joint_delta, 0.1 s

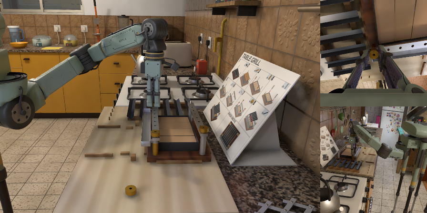R joints -52 106 68 98 -110 -109 150, 693 2 105, 0 0 -100, -38 -92 0, 23. Torso joints 580. Base. Camera 481 -860 401, 25 91 -34, 97 -26 1

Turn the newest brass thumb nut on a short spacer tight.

R494515513499487516397510 B500500500
